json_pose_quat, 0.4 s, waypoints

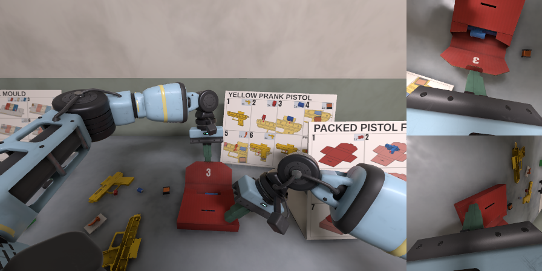R 442 87 844, -30 51 -81, -35 73 59, 0. L 577 224 872, -23 -20 -95, -46 89 -7, 0. Base. Camera 221 43 1229, 74 42 -53, 49 -87 0
{"right": {"position": [0.442, 0.087, 0.844], "rotation": [0.091, 0.216, -0.925, -0.298], "gripper": 0.000}, "left": {"position": [0.577, 0.224, 0.872], "rotation": [0.135, 0.227, -0.962, 0.070], "gripper": 0.000}, "base": [0.000, 0.000, 0.000]}

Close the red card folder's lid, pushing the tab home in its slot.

{"right": {"position": [0.441, 0.086, 0.831], "rotation": [0.093, 0.214, -0.928, -0.290]}, "left": {"position": [0.554, 0.212, 0.861], "rotation": [0.158, 0.224, -0.959, 0.076]}}
